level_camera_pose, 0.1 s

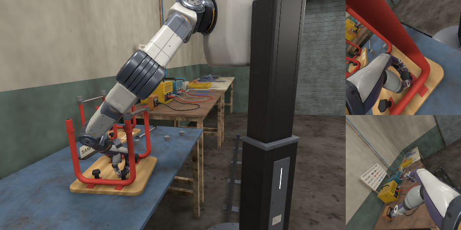R 257 -59 1436, -78 25 58, 57 -11 82, 96, tips 15 -12 123, 21 106 124, 4 106 125, -13 107 122, -28 104 102. L -221 424 762, 1 100 -1, -50 0 -86, 23, tips 19 -27 124, 25 -66 126, 6 -65 125, -10 -43 56, -22 -42 51. Base. Camera 1201, -1 25 97, 100 4 0
R564485609422525558557489582096t500500500i500500500m500500500r500500500l500500500 L445606441501600499450500414023t500500500i500500500m500500500r500500500l500500500 B500500500

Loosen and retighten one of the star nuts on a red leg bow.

L445606440501600499449500414008t498481494i497512497m500508497
